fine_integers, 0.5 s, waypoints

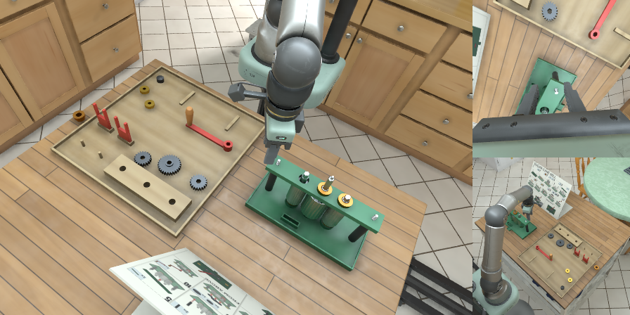R 514 216 191, 0 0 -100, -86 -51 0, 43. Base. Camera 924 331 718, -54 -25 -81, -54 84 10
51421,21602,19147,-27223,15611,-50,4278,0,0,0

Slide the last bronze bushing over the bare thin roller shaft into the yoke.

54962,1695,19146,-27248,15652,-66,4278,1,4,2
